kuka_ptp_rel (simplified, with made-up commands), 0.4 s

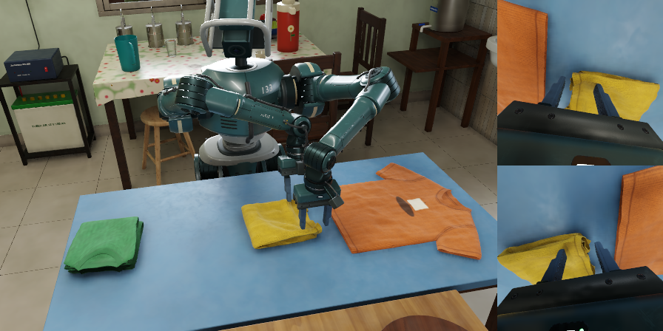R joints 117 -7 -111 100 100 -67 103, 361 99 848, 24 -2 -97, 0 100 -2, 54. L joints 113 22 -120 87 -63 74 55, 488 101 848, -7 0 -100, 0 -100 0, 54. Torso joints 266. Base. Camera 1347 -218 1578, -84 15 -52, 19 98 -4

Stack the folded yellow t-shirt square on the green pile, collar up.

R: PTP_REL {A1 -0.06, A2 -2.38, A3 -1.89, A4 -1.29, A5 0.56, A6 0.20, A7 -0.02}
L: PTP_REL {A1 -1.39, A2 1.02, A3 -0.39, A4 0.46, A5 -0.23, A6 -2.39, A7 -0.75}
